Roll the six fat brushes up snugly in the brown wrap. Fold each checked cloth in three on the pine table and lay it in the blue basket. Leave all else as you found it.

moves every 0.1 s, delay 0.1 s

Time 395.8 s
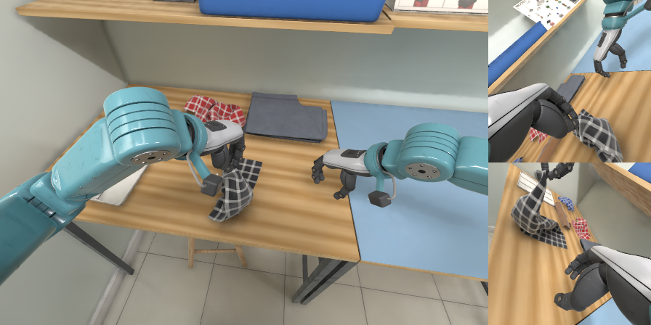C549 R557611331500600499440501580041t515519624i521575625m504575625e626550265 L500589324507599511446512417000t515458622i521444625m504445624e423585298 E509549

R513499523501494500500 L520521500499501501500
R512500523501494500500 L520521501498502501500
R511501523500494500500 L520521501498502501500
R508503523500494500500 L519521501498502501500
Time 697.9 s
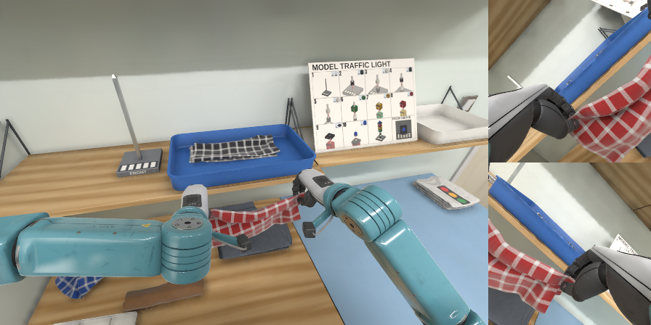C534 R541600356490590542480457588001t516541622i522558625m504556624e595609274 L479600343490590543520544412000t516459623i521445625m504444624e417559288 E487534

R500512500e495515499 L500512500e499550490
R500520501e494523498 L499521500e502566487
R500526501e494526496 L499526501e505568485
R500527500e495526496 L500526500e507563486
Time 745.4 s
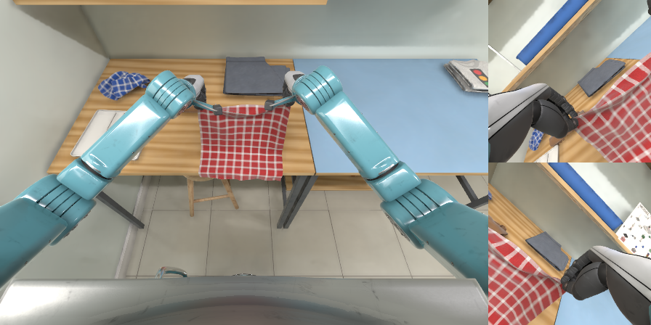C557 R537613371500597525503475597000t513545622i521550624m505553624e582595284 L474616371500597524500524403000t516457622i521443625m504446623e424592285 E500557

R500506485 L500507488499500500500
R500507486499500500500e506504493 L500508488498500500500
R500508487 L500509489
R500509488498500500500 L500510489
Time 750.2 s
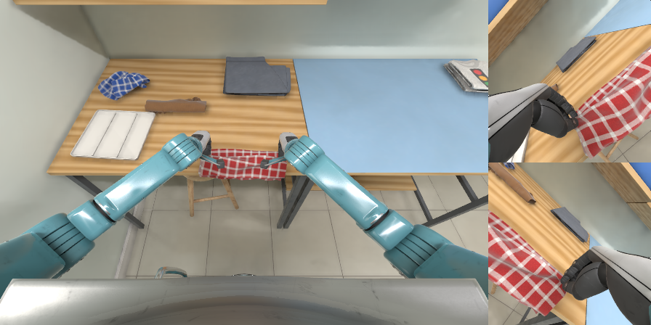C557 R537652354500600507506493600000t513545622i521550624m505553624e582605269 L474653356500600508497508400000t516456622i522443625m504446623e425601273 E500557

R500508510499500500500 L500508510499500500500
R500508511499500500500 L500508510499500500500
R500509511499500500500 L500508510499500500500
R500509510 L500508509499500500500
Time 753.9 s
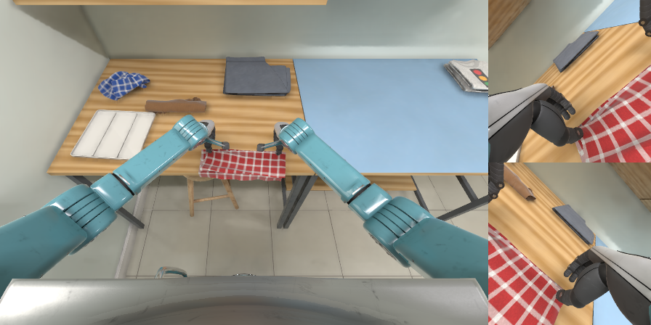C557 R534654364500600504503496600028t515525625i521569625m504568626e576600278 L476654367500600504498504400029t515475624i521432625m504432625e432597282 E500557

R500498485501500500500 L500497487501500500500
R500498489 L500498490
R500499493 L500499493
hold
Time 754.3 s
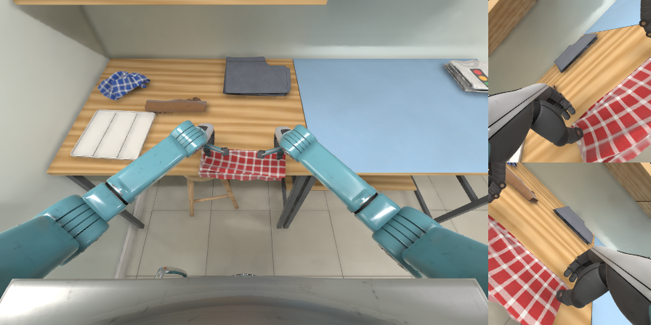C557 R534653360500600505503495600028t515525625i521569625m504568626e579602275 L476653362500600505498505400029t515475624i521432625m504432625e429599279 E500557

R500500499
hold
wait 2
R500503500t500505500i500495500m500494500 L500503499t500495500i500504500m500505500
R499507499 L501507498
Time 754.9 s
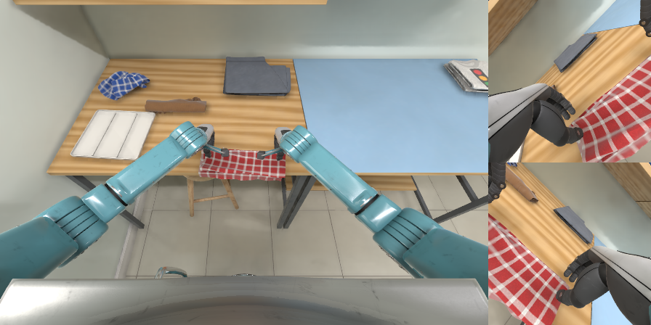C557 R534653359500600505503495600026t515526625i521568625m504567626e579602274 L476653362500600505498505400027t515474624i521432625m504433625e429599279 E500557

R499512497t500505500i500495500m500494500 L501512497t500495500i500504500m500505500
R499516496499500500500t500501500i500499500m500499500 L501514497t500496500i500504500m500504500
R498518496t500506498i500496499m500498499 L501516497499500500500t500499500i500501500m500501500
R498517496499500500500t500502500i500498500m500499500 L501516496t500493498i500505499m500503499
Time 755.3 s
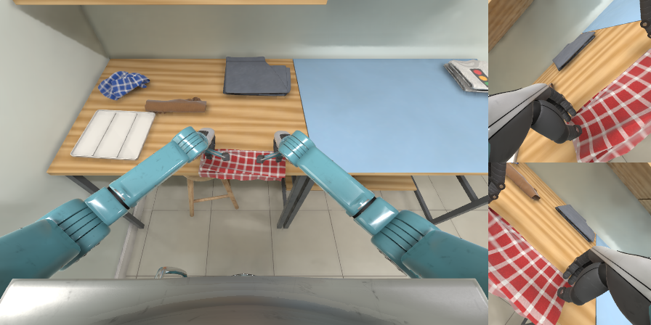C557 R534659358500600504503496600016t515531624i521563625m504562625e577603273 L477659361500600504498504400016t515469624i521437625m504438625e431600278 E500557

R498513497t500505499i500497499m500498499 L501513497t500499500i500501500m500501500
R498509498t501510497i500494498m500496498 L501509498t500493498i500504499m500503499
Rt500499500i500500501m499500500 L501504499t500502501i500500501m500499501
R500501499t500501500i500499500m500499500 Lt500498500i500502500m500501500
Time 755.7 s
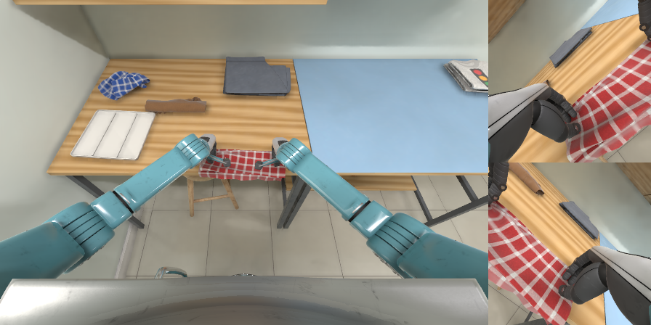C557 R533664357500600503503497600005t516539622i521558624m504559624e576604272 L477663360500600504498504400009t515465623i521440625m504440625e432601277 E500557

Rt500504499i500497499m500498500 Lt501493498i500505498m500503499
Rt499497501i500501500m500501500 Lt500502501i500499500m500499500
Ri500503501m500502501
hold
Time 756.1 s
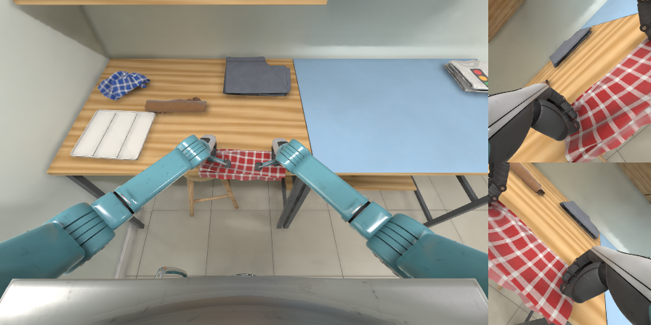C557 R533664357500600503503497600006t515537623i521558624m504559624e576604272 L477663359500600504498504400007t516463623i521441624m504441625e432601277 E500557

Rt500497501
hold
R500501500 L500501500
hold
R500501500 L500501500
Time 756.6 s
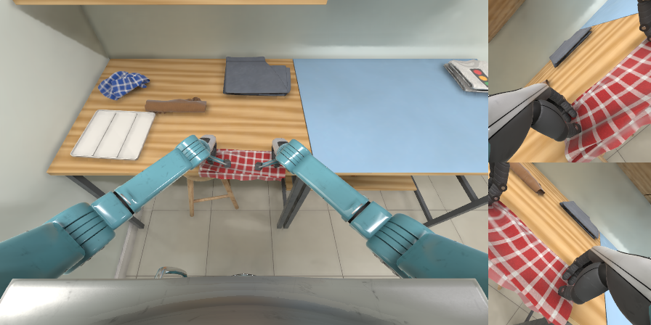C557 R533664357500600503503497600013t515533624i521561625m504560625e576604272 L477663359500600504498504400013t515467625i521439625m504439625e432601277 E500557

R500501500 L500501500
R500501500 L500502500
R500501500
R500502500 L500501500
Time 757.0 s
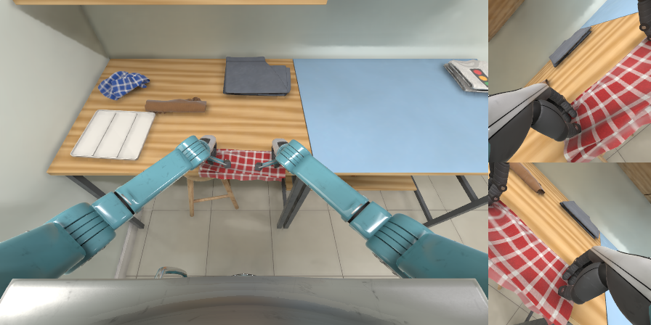C557 R533664357500600503503497600013t515533624i521561625m504560625e576604272 L477664360500600504498504400013t515467625i521439625m504439625e432601277 E500557

L500501500
R500501499 L500501498
R500501498 L500501496
R500501497 L500502495
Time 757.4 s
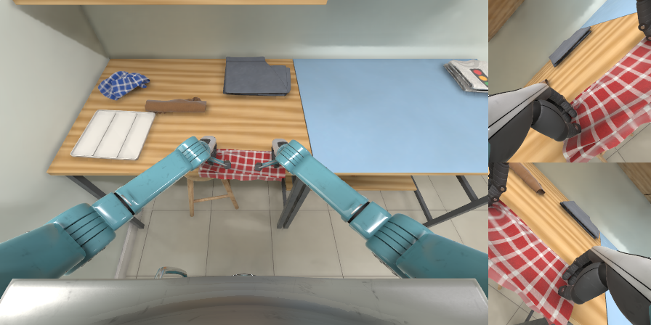C557 R533664356500600503503497600012t515533624i521561625m504561625e576604272 L477664359500600504498504400013t515467625i521439625m504439625e432601276 E500557

R500501496m500501500 L500502495
R501501496 L500501495
R501501497 L500501495
R500501497t500498500 L500501495
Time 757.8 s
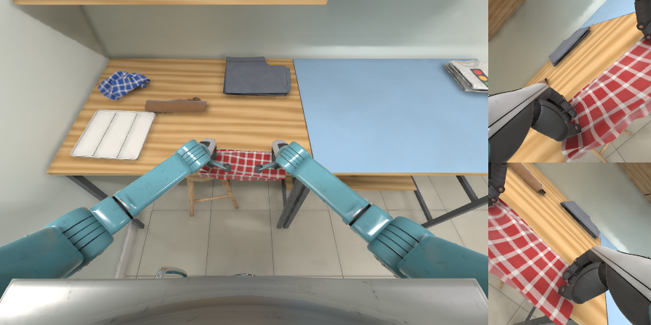C557 R533664355500600503503497600012t515534624i521561625m504561625e576605271 L477664356500600504498504400013t515467625i521439625m504439625e431602274 E500557

R500501497 L500501495
R500501497 L500501495
R500501497m500499500 L500501495
R500501496t500498501 L500502495t500501500
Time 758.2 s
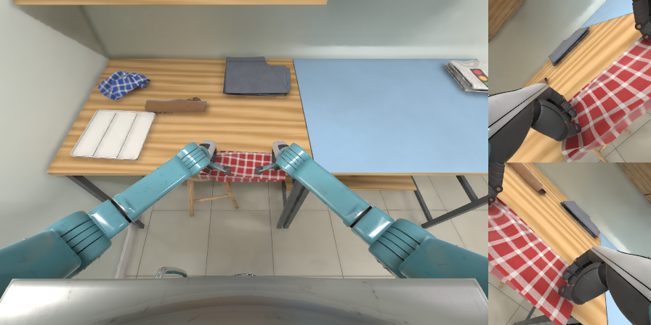C557 R533664354500600503503497600012t515533624i521561625m504561625e577605270 L477665354500600504498504400012t515466624i521439625m504439625e430603273 E500557

R500501496 L500502495
R500501497t500497501 L500501494
R500501497m501500500 L499501495
L500502497t500502500
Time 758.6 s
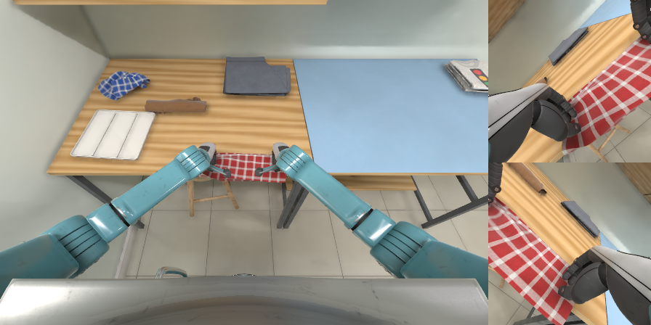C557 R533664352500600503503497600013t515533624i521561625m504561625e577606269 L477665352500600504498504400012t515466624i521439625m504439625e430604271 E500557

hold
Lt500503500
hold
Rm499500500
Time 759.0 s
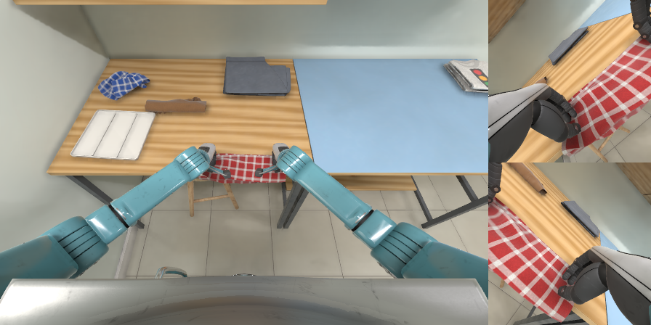C557 R533664352500600503503497600013t515533624i521561625m505561625e577606269 L477665352500600504498504400013t515467624i521439625m504439625e430604271 E500557

L500501500
Lt500497499i500503499m500502499
Lt501492498i500506498m500503499
Lt501489497i500507498m500504499
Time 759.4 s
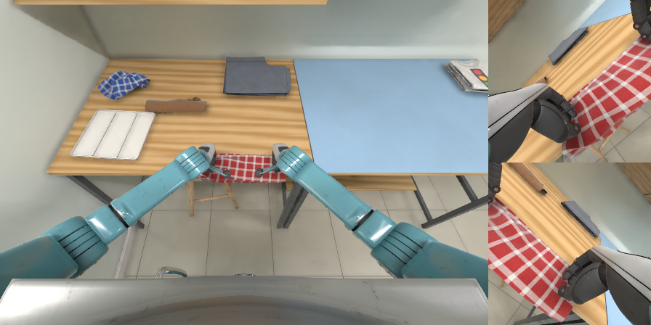C557 R533664352500600503503497600013t515533624i521561625m504561625e577606269 L477665352500600504498504400006t516463623i521443624m504441624e430604271 E500557

hold
hold
Lt500500501
Lt500503502i500499501
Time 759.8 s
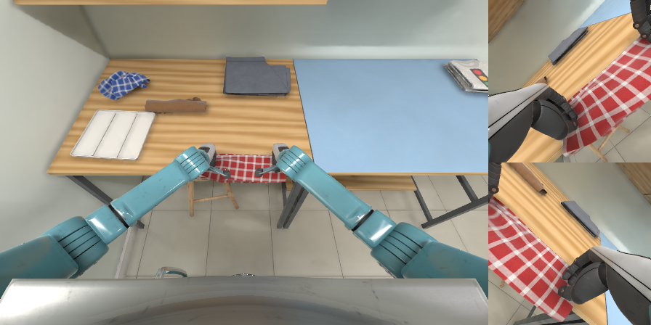C557 R533664352500600503503497600013t515532624i521561625m504561625e577606269 L477665352500600504498504400000t516457621i521445623m504443624e430604271 E500557

Rt500499500 Lt500504502i500498501m500499501
Rm500501500 Lt500504501m500500501
hold
Rm500501501 Lt499503501
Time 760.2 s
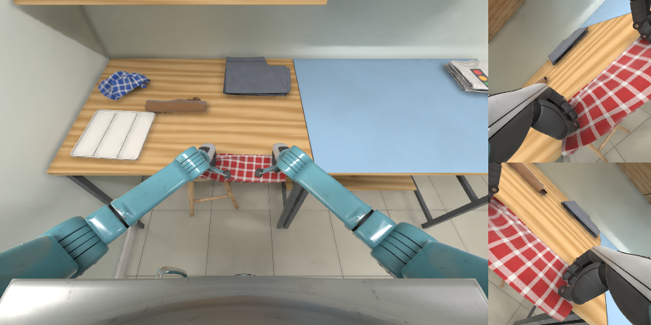C557 R533664352500600503503497600013t515533624i521561625m504561625e577606269 L477665352500600504498504400003t516461623i521444624m504443625e430604271 E500557

Li500499501
hold
hold
hold
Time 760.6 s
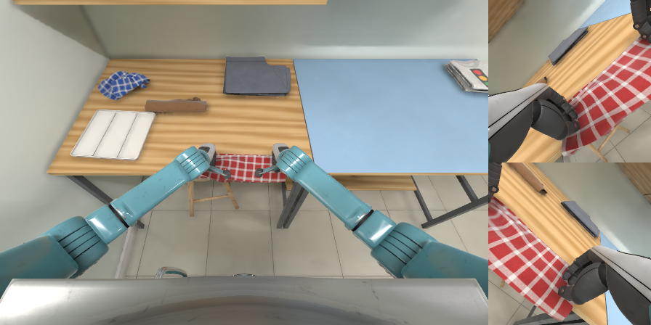C557 R533664352500600503503497600013t515533624i521561625m504561625e577606269 L477665352500600504498504400004t515463624i521444625m504443625e430604271 E500557

Rt500499501
hold
hold
R500497500501499500500t500497500i500501500m500502500
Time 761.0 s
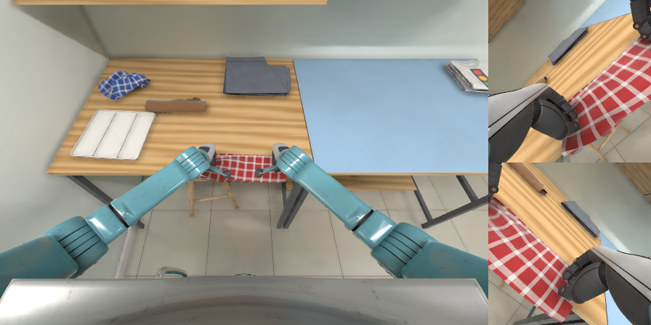C557 R533664352500600503503497600013t515533625i521561625m504561626e577606269 L477665352500600504498504400004t515463624i521444625m504443625e430604271 E500557

R500494500t500490500i500507500m500509500
R500489499503499500500t500486499i500512500m500514499
R500485498505498500500t500485500i500516501m500516500
R500486495507498499500t500484500i500517500m500516500
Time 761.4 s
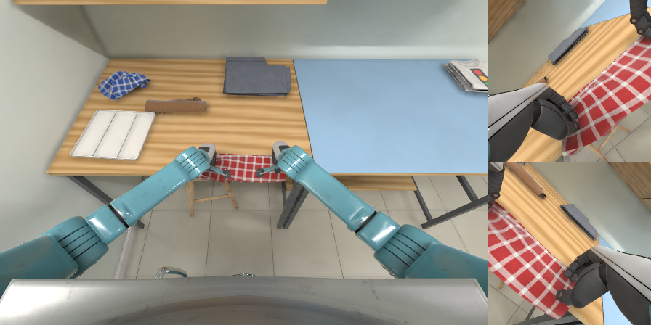C557 R533659351500600509500491600043t515518625i521575626m504577625e580606267 L477665352500600504498504400004t515463624i521444625m504443625e430604271 E500557

R500489493508499500500t500489500i500512500
R501492492509499500500
R501496490509499500500
R500499489509500500500
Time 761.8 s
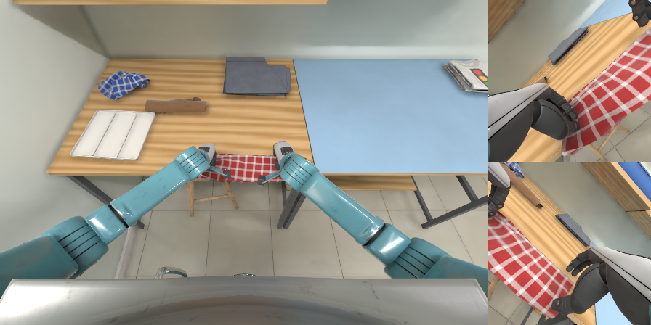C557 R534656348500598522499478598060t515509624i521584626m504585625e583608260 L477665352500600504498504400004t515463624i521444625m504443625e429604271 E500557

R500499489509500500500
R501499489510500500500
R501499489510500500500
R501499489510500500500
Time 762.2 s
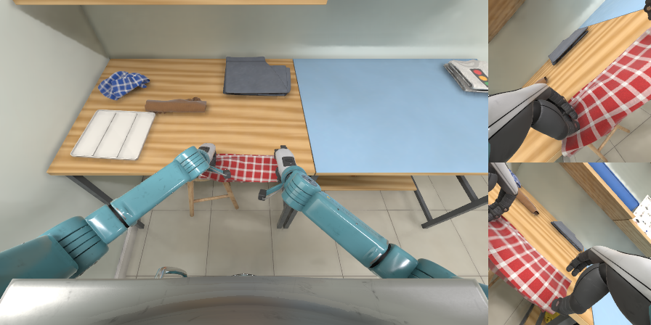C557 R534655344500593536499464593060t515509624i521584626m504585625e584610252 L477665352500600504498504400004t515463624i521444625m504443625e429604271 E500557

R501499489509500500500
R501500489509500500500
R501500489510500500500e502502483
R501500490510500500500
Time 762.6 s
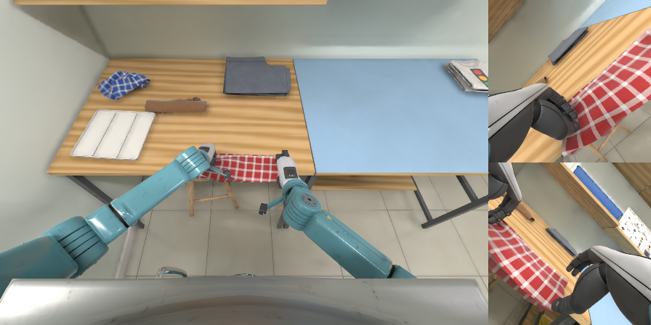C557 R534655340500588547499453588060t515509624i521584626m504585625e585612244 L477665352500600504498504400004t515463624i521444625m504443625e430604271 E500557

R501501490510500500500
R501503490509501500500
R501505490509500500500
R500507491510500500500
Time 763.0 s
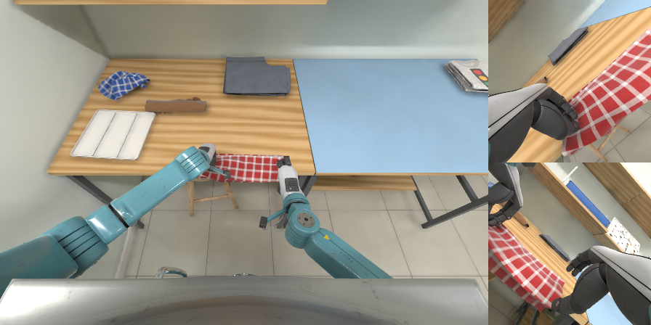C557 R535656336500581559499441581060t515509624i521584626m504585625e584612237 L477665352500600504498504400004t515463624i521444625m504443625e430604271 E500557

R500510492510500500500
R500510492509500500500
R500510492509500500500
R500510492510500500500
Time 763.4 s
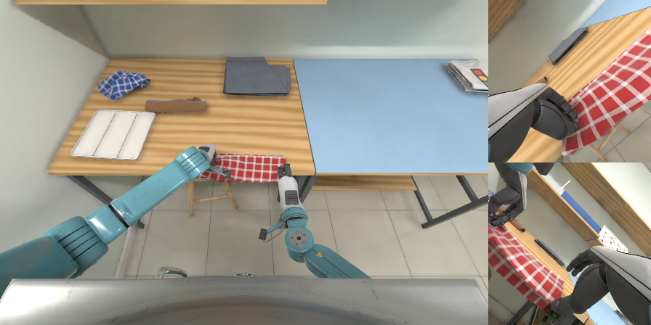C557 R535659333500572570499430572060t515509624i521584626m504585625e583613235 L477665352500600504498504400004t515463624i521444625m504443625e429604271 E500557

R500511493510500500500
R501513495509500500500
R500514498509500500500
R500514501508500500500
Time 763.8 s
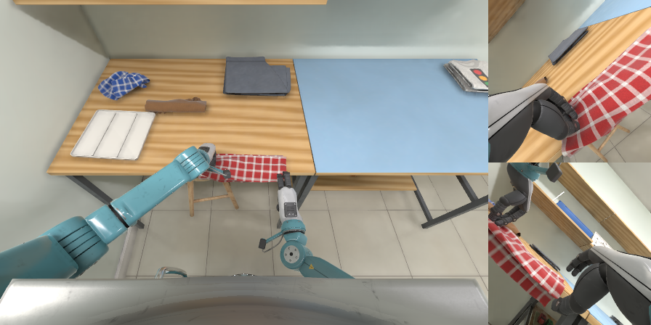C557 R535665331500560580499420560060t515509624i521584626m504585625e580613239 L477665352500600504498504400004t515463624i521444625m504443625e429604271 E500557

R499514504507500500500
R500512504505500500500
R500509504503500500500
hold
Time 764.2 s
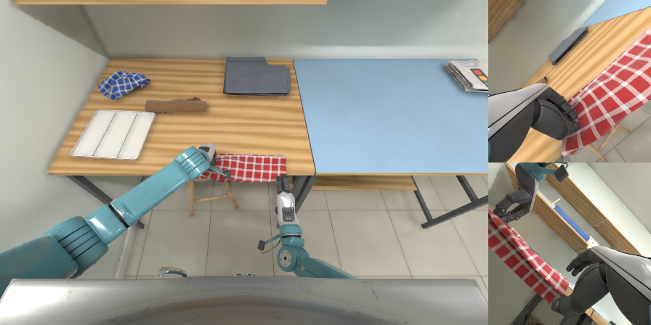C557 R535669333500554584499416554060t515509624i521584626m504585625e574613245 L477665352500600504498504400004t515463624i521444625m504443625e430604271 E500557

R500502501
hold
hold
R499501503t500498500i500502500m500502500
R499502506500500501500
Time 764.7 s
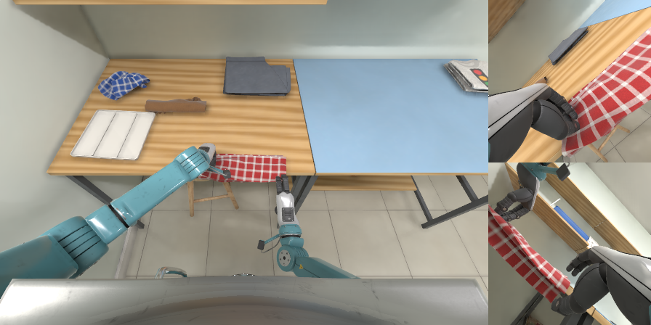C557 R535670334500554584499416554062t515508624i521585626m504585625e573613246 L477665352500600504498504400004t515463624i521444625m504443625e429604271 E500557

R499502508t500495500i500505500m500504500
R500502507t500498500i500503500m500502500
R500502507t500494500i500506500m500505500
R499502508t500497500i500502500m500503500
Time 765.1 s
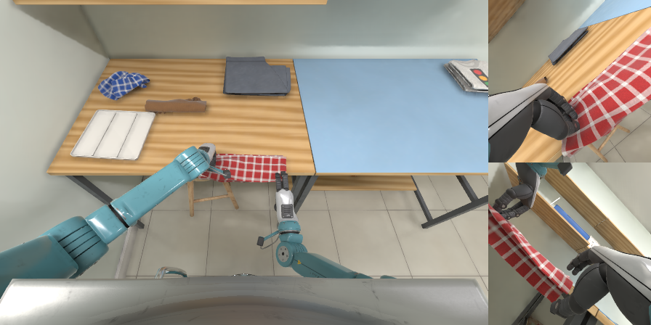C557 R535670336499554584500416554069t515505625i521589626m504589625e571613249 L477665352500600504498504400004t515463624i521444625m504443625e429604271 E500557

R499502507t500494500i500506500m500506500
R500502507t500497500i500503500m500503500
R500502507t500494500i500506500m500506500
R500502507t500497500i500503500m500503500
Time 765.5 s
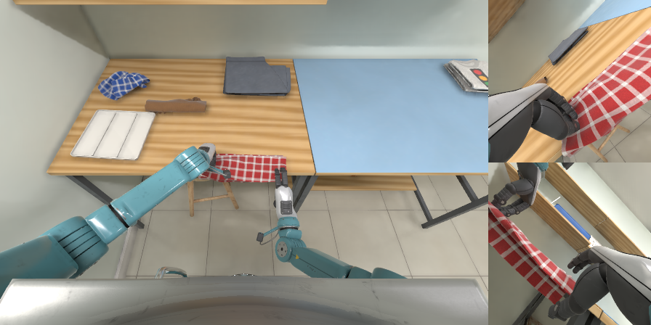C557 R534671340499554584500416554081t515499625i521595626m504594625e568613252 L477665352500600504498504400004t515463624i521444625m504443625e429604271 E500557

R500502507t500494500i500506500m500507500
R500501509
R500501512
R500501516
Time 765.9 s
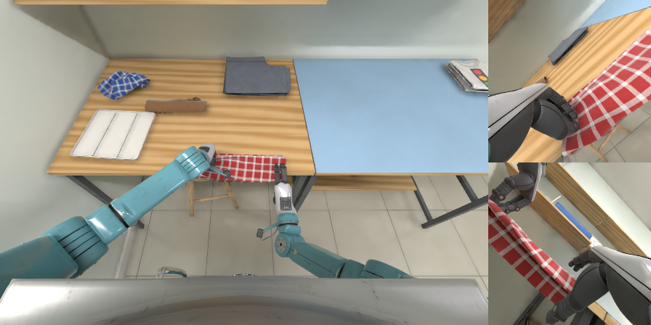C557 R534672344499554584500416554093t515493625i521601626m504601625e565612256 L477665352500600504498504400004t515463624i521444625m504443625e429604271 E500557

R500500518
R500500519
R500501518
R499500516t500501500i500498500m500498500e466485525
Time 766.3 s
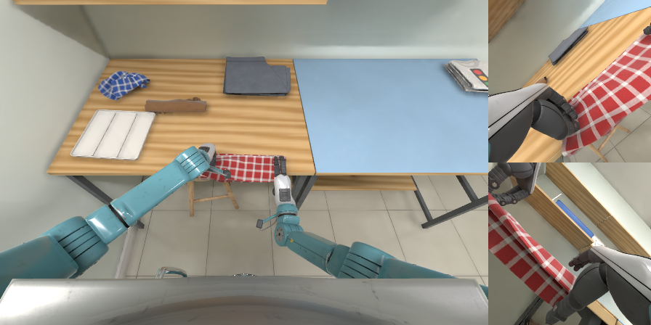C557 R534672351499554584500416554093t515493625i521601626m504601625e557608264 L477665352500600504498504400004t515463624i521444625m504443625e429604271 E500557

R500498510t500502500i500499500m500499500e484492513
R501497503t500508502i500496501m500497500e512503497
R501497497t500503500i500497500m500496500
R500496497t500503500i500498500m500499500
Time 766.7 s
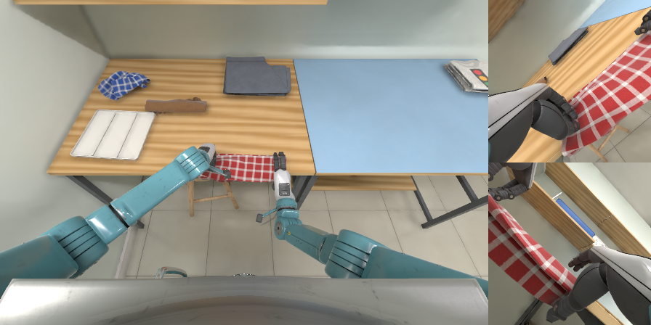C557 R534671353499554584500416554084t515498626i521597626m504598625e558608265 L477665352500600504498504400004t515463624i521444625m504443625e429604271 E500557

R500496497t500496499i500502499m500499500
R500496497t500501499i500498499m500495500
R500496497m500495500
R500496497i500496500m500495500
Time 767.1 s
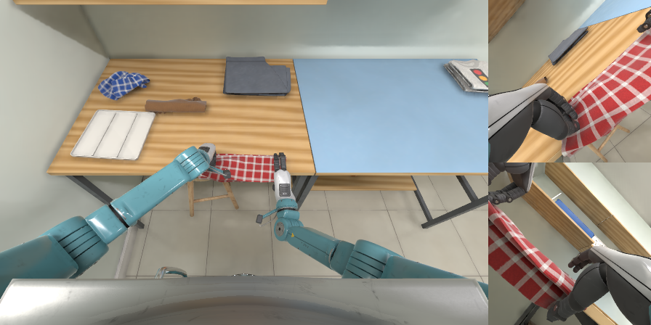C557 R534669352500554584500416554080t515499625i521595625m504594625e564610262 L477665352500600504498504400004t515463624i521444625m504443625e429604271 E500557

R500497496t500503500i500495500m500496500
R500498495t500504500i500494500m500495500
R500499495t500505500i500495500m500496500
R500500495t500504500i500495500m500495500
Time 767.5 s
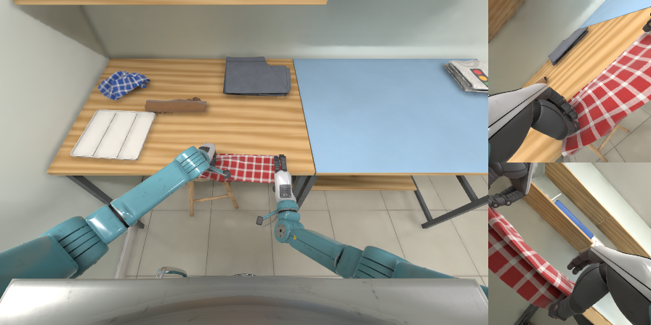C557 R534668350499554584500416554070t515504625i521588625m504588625e567611260 L477665352500600504498504400004t515463624i521444625m504443625e429604271 E500557

R500500495t500504500i500496500
R501499495t500504500i500495500m500495500
R501499495t500504500i500496500
R500499495t500504500i500495500m500495500
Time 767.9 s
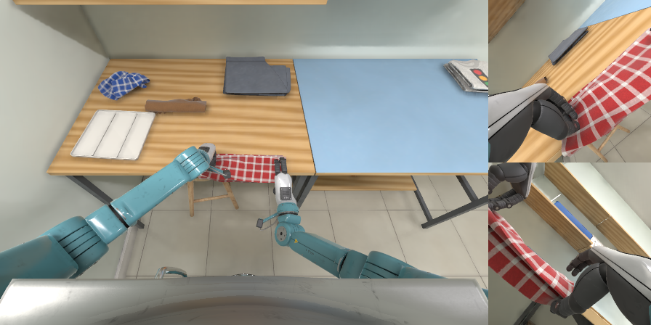C557 R535668348500554584500416554060t515508625i521583625m504583625e569611257 L477665352500600504498504400004t515463624i521444625m504443625e429604271 E500557

R499499495t500504500
R500499495t500504500i500496500m500495500
R500499495t500504500i500497500
R500500495t500504500
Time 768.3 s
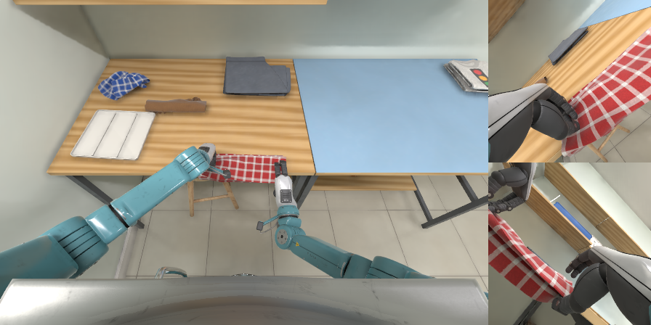C557 R534667345500554584500416554050t515512625i521578625m504578625e570612255 L477665352500600504498504400004t515463624i521444625m504443625e429604271 E500557

R500500497t500504500
Rt500504500i500497500m500498500
Rt500501500i500499500m500500499
Rt500501500m500501500
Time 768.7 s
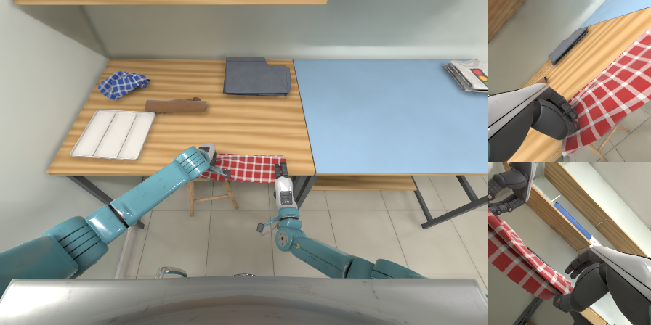C557 R535667345500554584500416554046t515516625i521576625m504577625e571612255 L477665352500600504498504400004t515463624i521444625m504443625e430604271 E500557

Ri500501500m500501500
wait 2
Rt500502500i500498500m500498500
R499499499500501500500t500504500m500499500
R499499498t500508499i500495500m500498500
Rt500504500m500496500
R501500499t500504500i500496500m500495500
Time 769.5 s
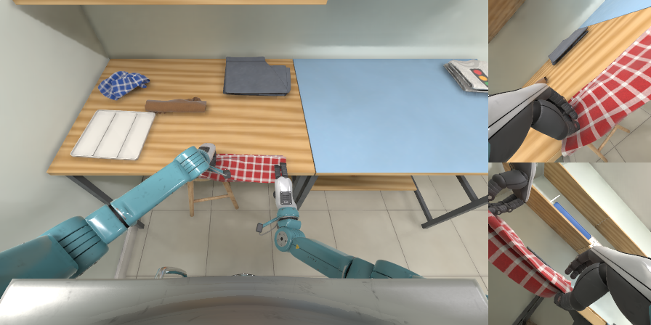C557 R534667344500554584500416554037t515522624i521573625m504575625e571612254 L477665352500600504498504400004t515463624i521444625m504443625e430604271 E500557

R500500498t500503500i500495500m500495500
Rt500504500m500495500
R500499499i500498500m500499500
R500499499t500508499i500495499m500498500
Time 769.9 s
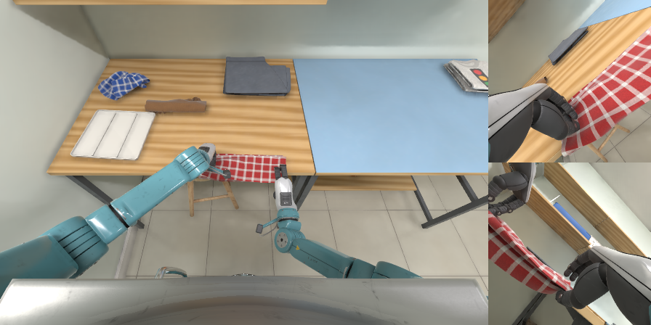C557 R534667344500554584500416554029t515525624i521568625m504569625e571612254 L477665352500600504498504400004t515463624i521444625m504443625e430604271 E500557

R500500498t500503500i500495500m500496500
R500500498t500503500m500495500
R500500498t500502500i500497500m500495500
Rt500503500i500497500m500495500
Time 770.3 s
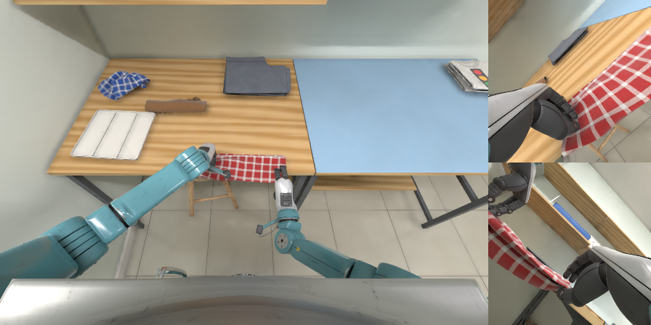C557 R534667343500554584500416554020t515529624i521564625m504565625e572612253 L477665352500600504498504400004t515463624i521444625m504443625e430604271 E500557

R500500499t500503500i500496500m500495500
R500500499t500503500i500496500m500495500
R500500498t500504500
Rt500501500m500499500
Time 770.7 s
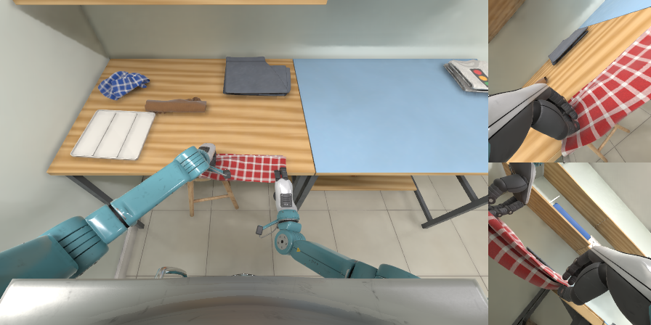C557 R534667342500554584500416554011t516533624i521559625m504559625e572612252 L477665352500600504498504400004t515463624i521444625m504443625e430604271 E500557

Rt500506498i500496499m500498499
Rt501511496i500492497m500496498
Rt501513496i500491497m500495498
Rm500497499
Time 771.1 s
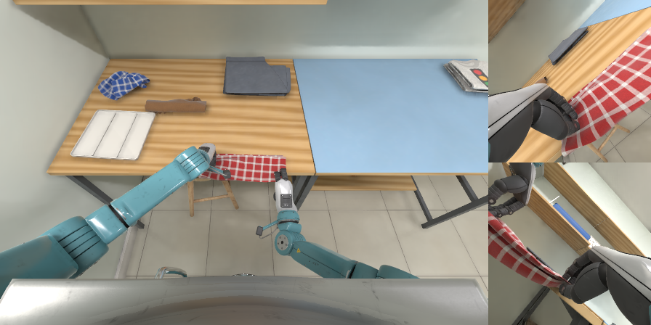C557 R534667342500554584500416554002t516539622i521555624m504557624e572612252 L477665352500600504498504400004t515463624i521444625m504443625e430604271 E500557

Ri499494498
R500499500m500497499
Ri499493498
hold
Rt501509497i500492497
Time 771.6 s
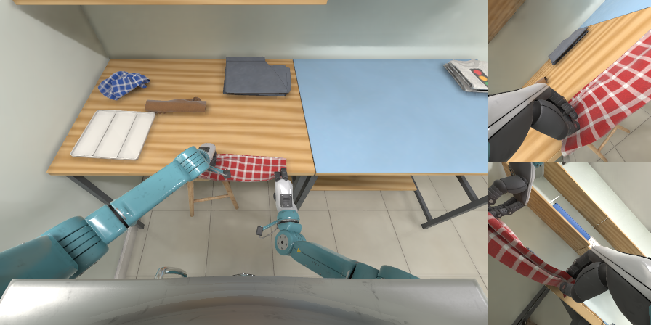C557 R534666342500554584500416554001t516539623i521555625m504555625e572612252 L477665352500600504498504400004t515463624i521444625m504443625e430604271 E500557

Rm500496499
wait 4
L500501498
L500501496
L500501495
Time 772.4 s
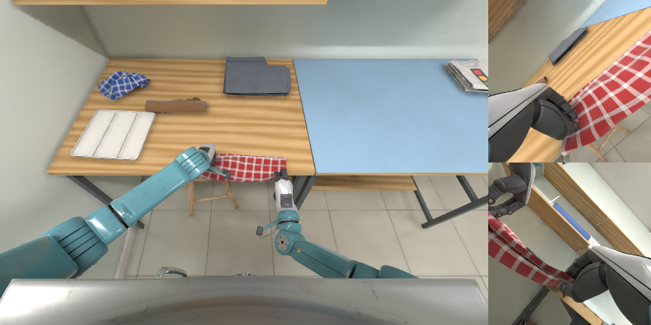C557 R534666342500554584500416554001t516539623i521555625m504555625e572612252 L477665351500600504498504400004t515463624i521444625m504443625e429604271 E500557

L500501496
L500501496
L500501496
L500501495
